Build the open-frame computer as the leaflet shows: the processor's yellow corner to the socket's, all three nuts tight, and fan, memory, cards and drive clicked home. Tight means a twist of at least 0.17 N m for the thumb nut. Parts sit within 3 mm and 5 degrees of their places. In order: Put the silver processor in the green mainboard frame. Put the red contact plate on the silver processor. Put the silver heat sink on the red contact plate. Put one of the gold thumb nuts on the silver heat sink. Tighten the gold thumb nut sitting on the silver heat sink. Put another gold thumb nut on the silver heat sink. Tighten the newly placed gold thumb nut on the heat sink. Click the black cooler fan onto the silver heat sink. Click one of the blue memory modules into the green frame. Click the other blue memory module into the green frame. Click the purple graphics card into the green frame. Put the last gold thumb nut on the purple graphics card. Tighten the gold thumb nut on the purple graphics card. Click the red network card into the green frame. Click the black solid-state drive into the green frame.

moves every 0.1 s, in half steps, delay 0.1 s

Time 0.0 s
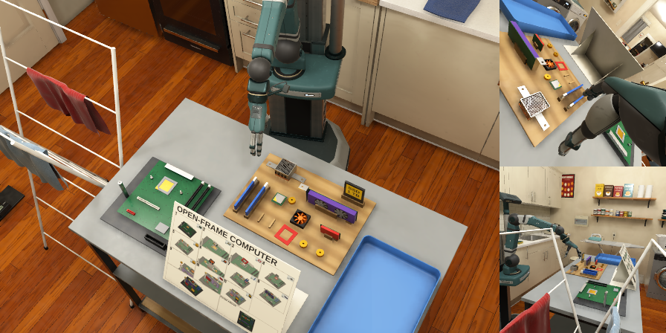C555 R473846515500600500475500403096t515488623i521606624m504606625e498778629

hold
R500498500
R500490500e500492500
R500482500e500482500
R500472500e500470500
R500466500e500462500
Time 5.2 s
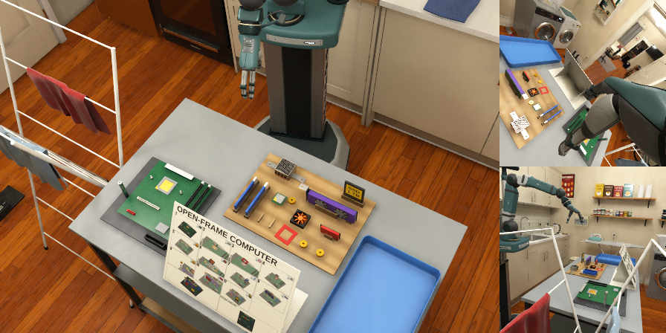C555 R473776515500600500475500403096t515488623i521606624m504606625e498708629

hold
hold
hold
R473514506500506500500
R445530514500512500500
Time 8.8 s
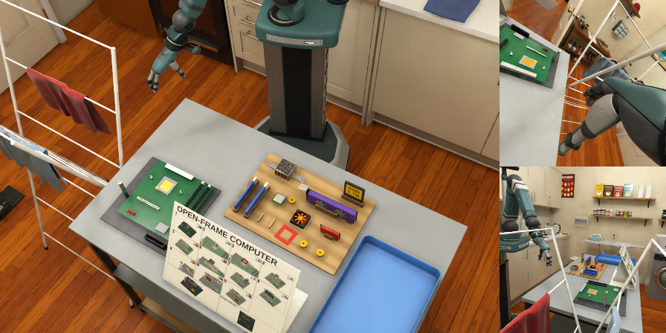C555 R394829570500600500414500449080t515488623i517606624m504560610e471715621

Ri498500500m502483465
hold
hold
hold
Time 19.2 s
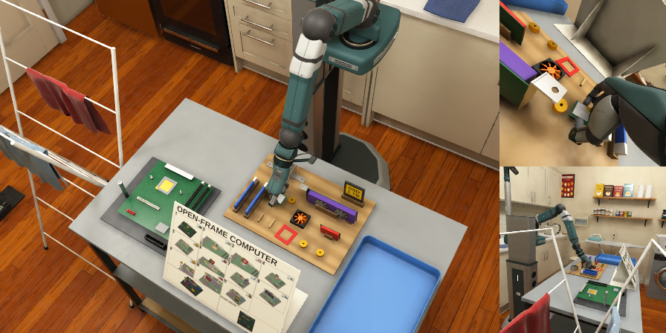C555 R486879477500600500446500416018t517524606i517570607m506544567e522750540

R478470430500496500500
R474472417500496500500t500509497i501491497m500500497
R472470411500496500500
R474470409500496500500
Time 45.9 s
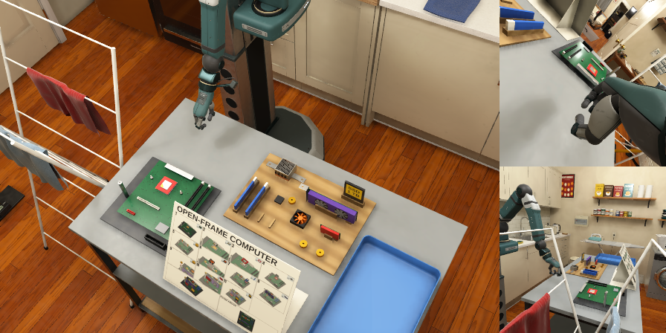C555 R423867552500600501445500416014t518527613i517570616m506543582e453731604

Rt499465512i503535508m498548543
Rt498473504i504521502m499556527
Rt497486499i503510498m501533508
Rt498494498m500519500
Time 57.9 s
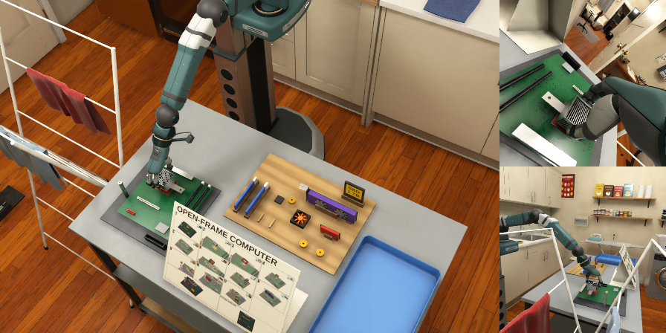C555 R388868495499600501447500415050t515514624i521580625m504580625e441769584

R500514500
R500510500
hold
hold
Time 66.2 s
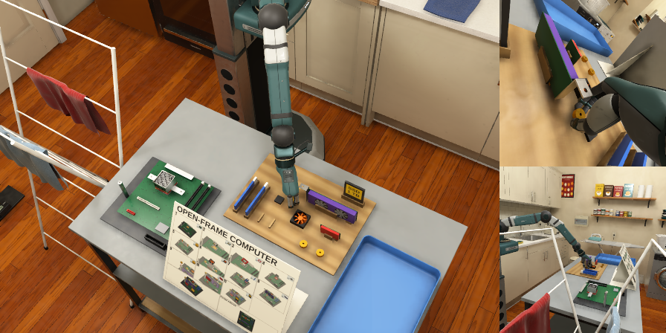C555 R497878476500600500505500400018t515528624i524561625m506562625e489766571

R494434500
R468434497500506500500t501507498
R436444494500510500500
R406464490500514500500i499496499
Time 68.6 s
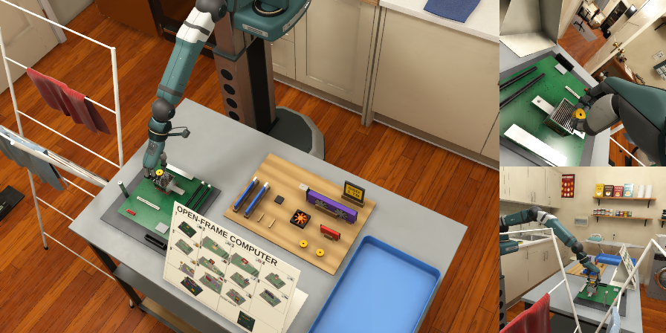C555 R380863500500600501442501419018t515528624i523561625m506562625e438766588

R463544523500506502500
R488534510t500508498i500497499
R494512504
R498500502
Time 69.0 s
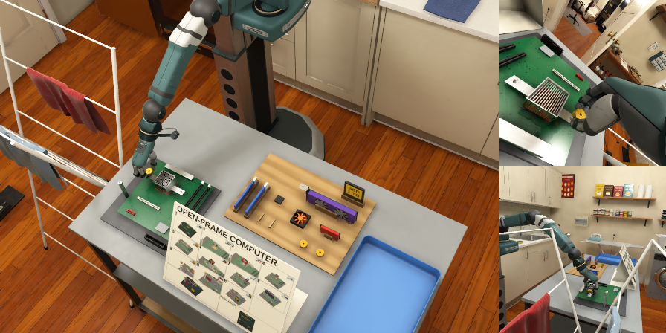C555 R373869504500600500439500421018t515528624i524561625m506562625e435770588

hold
hold
R502508498
R502514498500498502500
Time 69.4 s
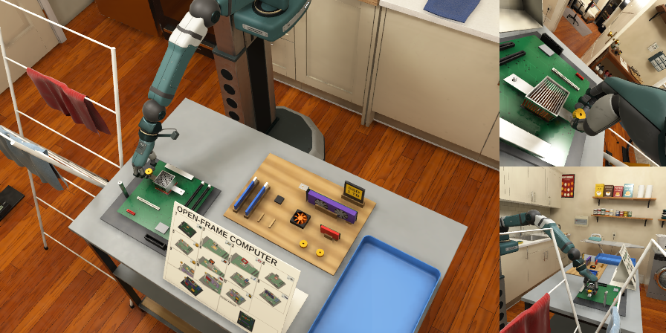C555 R373871504499600500439500421018t515528624i524561625m506562626e435771588

R502518498
R502516500m500496498
R502512502t500509498i499495499m500495498
hold
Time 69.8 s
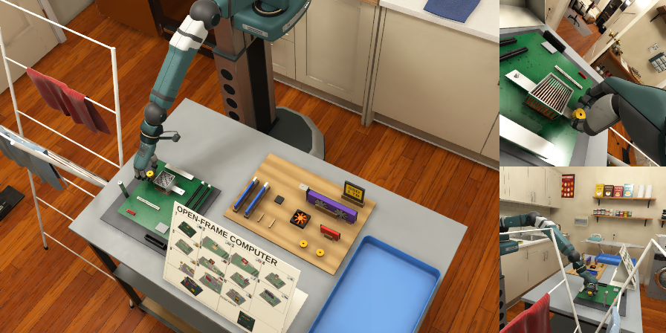C555 R374873504499600500439499420018t515529624i524561625m506562625e435773587

Rt500510498
R500502500m500494498
Ri499494498
hold
Rt500508498i499496499m500496499
Rt500503500i500499500m500499500
Rt500499500i500501500m500501500
Rt500497500i500503500m500503500
Rt500495500i500505500m500505500
Rt500491500i500512500m500510500
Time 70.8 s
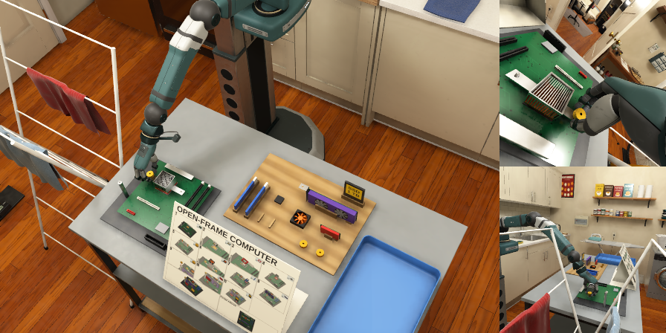C555 R374873504499600500439500420026t515525624i524565626m506567626e435773587

Rt500495500i500509500m500507500
Rt500498500
Ri500501500
hold
R498500502
R492498508500502500500
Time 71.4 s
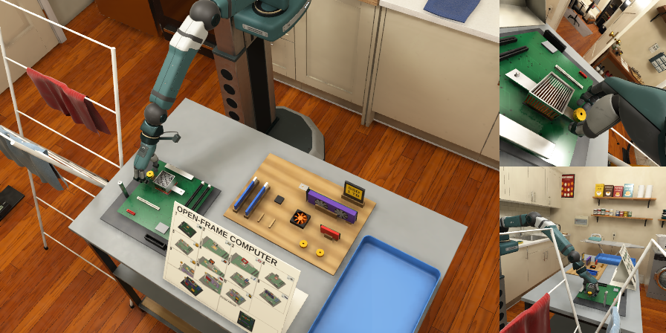C555 R373873504499600500439499420037t515521624i524573626m506573626e434773587

R484498514500504498500
R480498517500506498500
R480498515500506498500
R488498492
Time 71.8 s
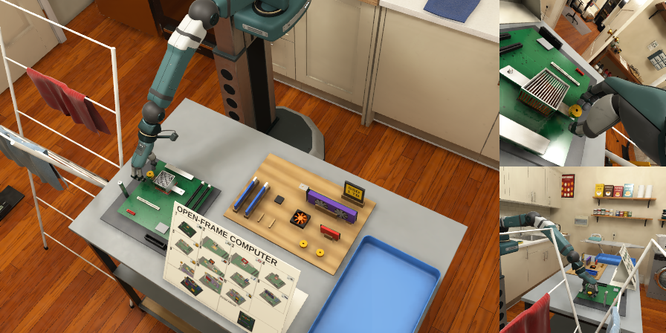C555 R370873507500600500437500422037t515521624i524573626m506573626e433773589

R497500470500498500500
R509502462500496500500
R521502469500494500500
R529498479t504504500
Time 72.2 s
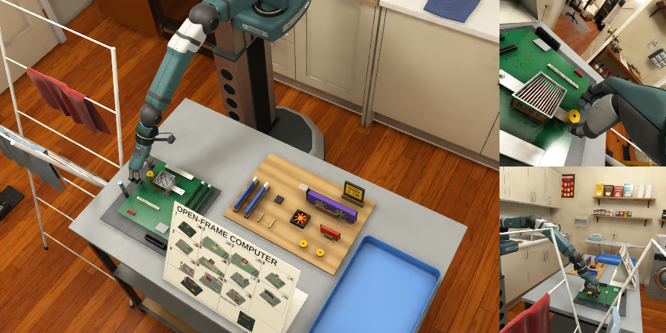C555 R370873502500600500438501422041t510516625i524573626m506573626e434778587

R534500487498496500500t506507500
R530500501t505508500
R524500517500498500500t502503500
R519498530t500500499
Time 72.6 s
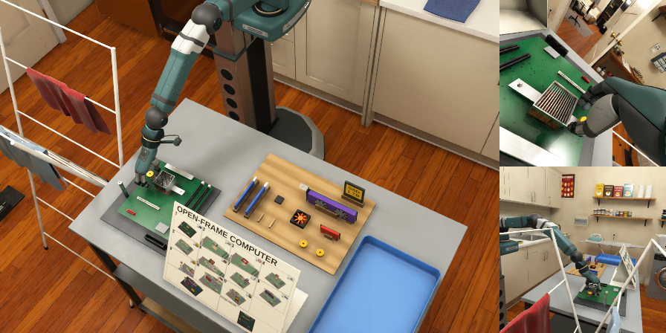C555 R377873500500600500440500420035t516522625i524573626m506573626e436773586

R515500534t499499500
R501500532500504500500
R485500530m500497499
R469500531502506498500m499492498
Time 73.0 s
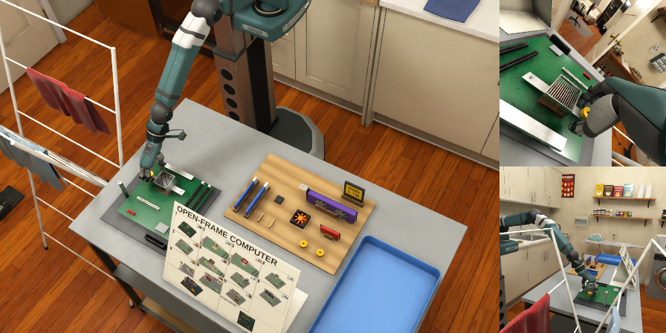C555 R378873506499600500439499421040t515522625i524573626m507581627e436767588

R463502527502508498500m499488498
R460502513i499495499m499488497
R466502493i498491499
R477500471500500500500i498492499m500501500
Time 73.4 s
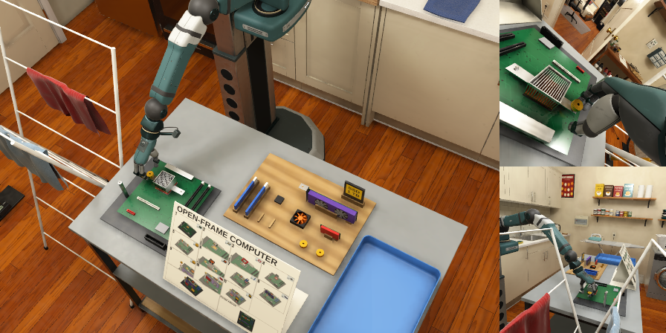C555 R371873508500600500436501423034t515521625i524573625m506569624e433771589

R491500458500498500500i499498500m500503501
R507500460500496500500i500501500
R519500469498494500500
R529500479498494502500
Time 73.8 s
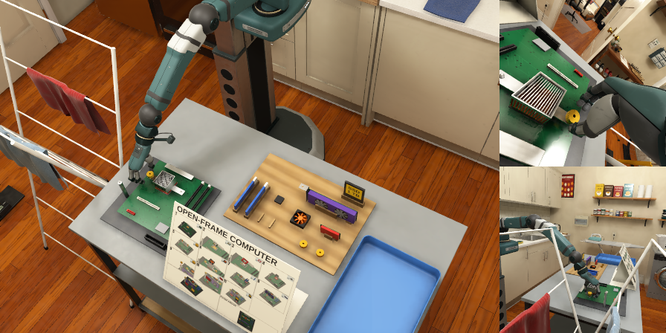C555 R370873502501600501438501422039t511517625i523571625m506572625e434778587

R534500487t506507499
R530500503500498500500t505508499
R524498517t502503499
R521498527t499500500
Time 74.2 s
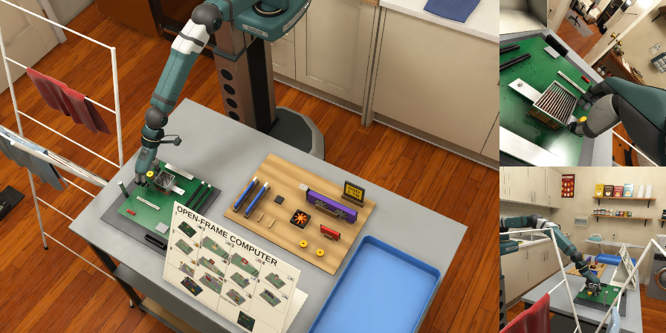C555 R377873501500600500440500420034t516522624i524572625m506572625e436773586

R515500532
R499500532500502500500
R483502532500506500500t500499500
R469502533500508498500
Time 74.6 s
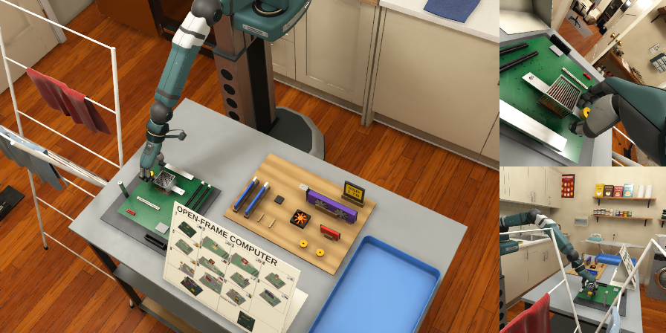C555 R378873506499600500439499420039t515522624i524572625m507580627e436768588

R463502527502508498500m499489498
R460502513m499488498
R464502493i498492499m500494499
R477502471500500500500i499493499m500501500
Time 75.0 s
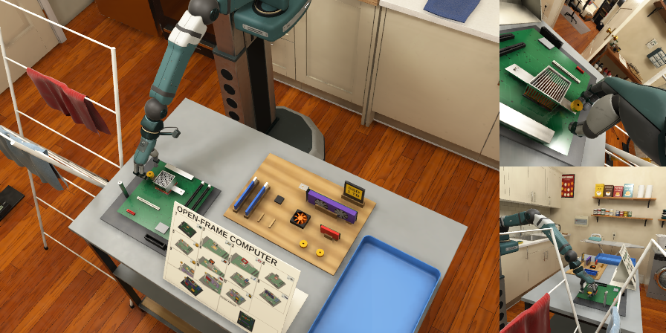C555 R371873509500600500436500423036t515521624i524574626m506570625e433771589

R491500458500498500500i500499500
R509500462500496500500
R519500471500494502500m500501500
R529500479498494502500t503504500i500501500
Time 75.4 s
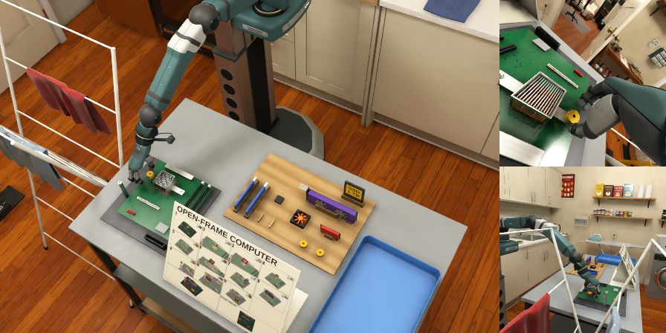C555 R370873502501600501438501422040t511517624i524572625m506572625e434778587

R532500485498496500500t505507500
R530500501t505508500
R524498517t502503500
R521496529t499500500
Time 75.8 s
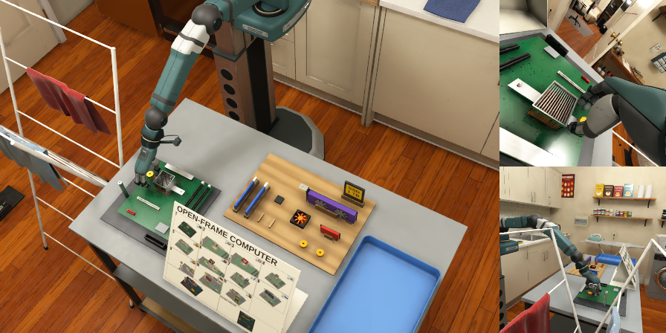C555 R377873501500600500440500420034t516523624i524572625m506572625e436773586

R517500534t499499500
R501502532500502500500
R483502530502504500500
R469502531502506498500m499493499
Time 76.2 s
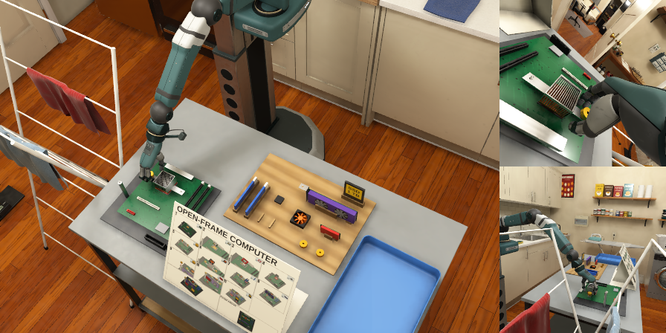C555 R378873506499600499439499421039t515522624i524572625m507580626e436768588

R463502529502508498500m499489498
R460502513i499496500m499488498
R464502493500504500500i498492499m500494499
R477502471500500500500i498492499m500501500
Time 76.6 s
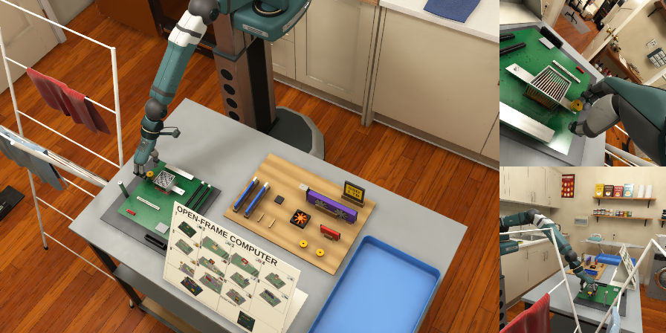C555 R371873509500600500436500423035t515522624i524575626m506570625e433771589

R491500458500498500500i499498500m500503501
R507500462500496500500i500501500
R519500471500494500500
R529500479
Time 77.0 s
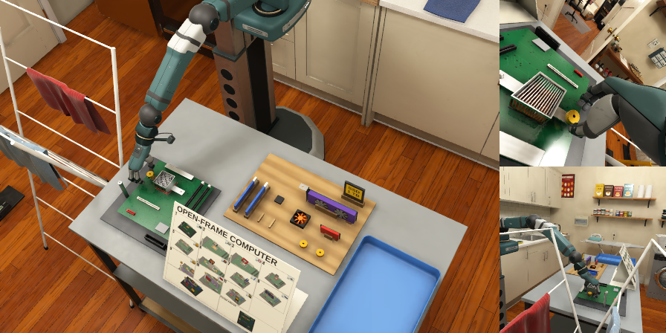C555 R370873502500600501438501422039t511517624i523571625m506572625e434778587

R534500485498496502500t505506500
R530498501t505508500
R525500519500498500500t502504500
R521498529t500501500
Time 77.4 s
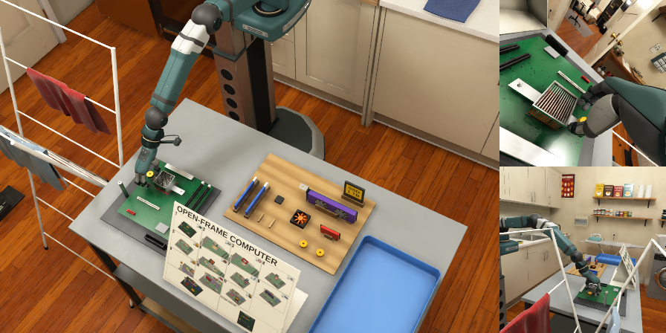C555 R376873501500600500440500420034t516522625i524572625m506572625e436773586

R515500532t499499500
R501500530500504500500
R485500530500506500500t499499500
R469502533500508498500m499493498
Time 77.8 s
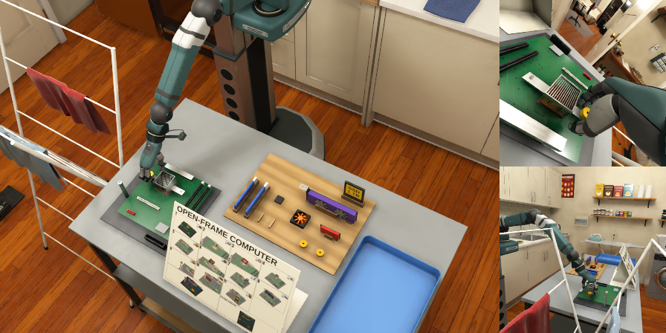C555 R378873506500600500439499421039t515522625i524572625m507580627e436768588

R461502529502508498500m499489497
R460502513i499496500m499488497
R464502493i498491500m500495499
R477502471500500500500i499493500m500501501
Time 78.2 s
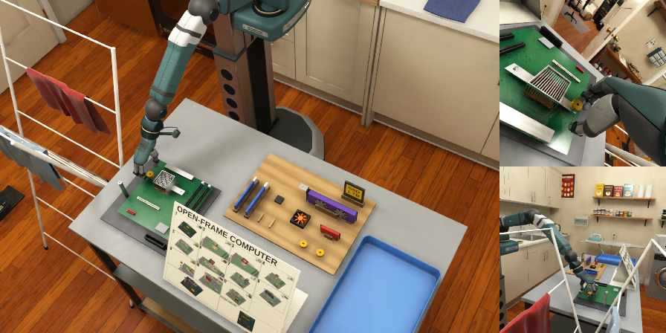C555 R371873509500600500436500423035t515522625i524575626m506570624e433771589

R491500458500496500500i500498500
R509498460i500501500
R519498469498494502500m500501500
R529500479498494502500t504503500
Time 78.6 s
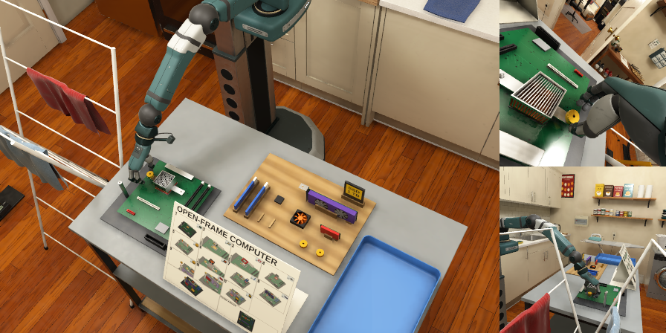C555 R370873502501600501438501422039t510517625i524571626m506571625e434778587

R534500487t506507500
R530500501500498500500t506508499
R524498517t502503499
R521498529t499500500
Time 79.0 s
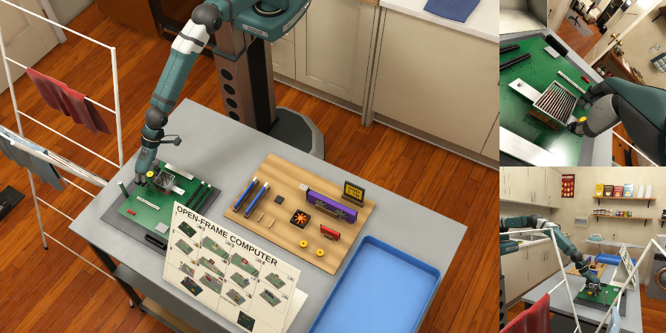C555 R377873501500600500440500420034t517523624i524572626m506572625e436773586

R517500532
R511500522
hold
Rm500494499
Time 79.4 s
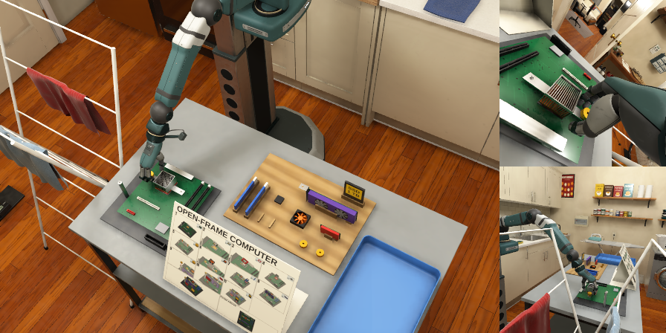C555 R379873505499600500440500420038t515522625i524572626m507578626e437768587

R500502504m500492499
R498502506500502498500m499491498
R490502514500504498500m499490498
R481502525500506498500m499489498
R467502531502506500500m498487497
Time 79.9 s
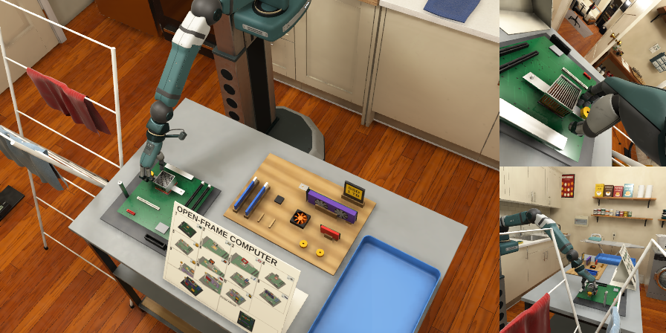C555 R378873506500600500439499421039t515522625i524572626m508579627e436768588

R461502531502506500500m498484497
R460504515502506498500m499484496
R466502493i498492499m500493498
R477502471500500500500i499493499m500504501
